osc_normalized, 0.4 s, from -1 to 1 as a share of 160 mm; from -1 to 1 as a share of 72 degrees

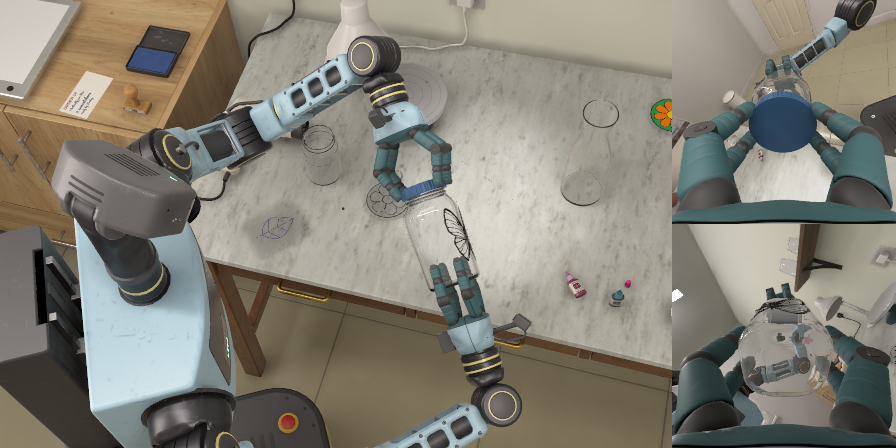R 482 36 248, -7 89 44, 27 44 -85, 72, tips 19 -42 131, 19 46 131, -19 46 131, -19 -43 131. L 469 161 309, 9 -89 -45, -86 16 -48, 54, tips 19 34 130, 19 -37 131, -19 -38 131, -19 35 131. Camera 264 -606 1501, 4 52 -85, 97 -22 -9

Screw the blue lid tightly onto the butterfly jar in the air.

[0.009, 0.004, -0.001, -0.019, 0.275, 0.144, -0.03, 0.000, 0.000, 0.000, 0.000, 0.000, 0.000, 0.000, -0.006, 0.000, 0.000, 0.000, 0.000, 0.003, 0.001, -0.014, 0.050, -0.539, -0.265, 0.30, 0.000, 0.000, 0.000, 0.000, 0.000, 0.000, 0.000, 0.000, 0.000, 0.000, 0.000, 0.000]
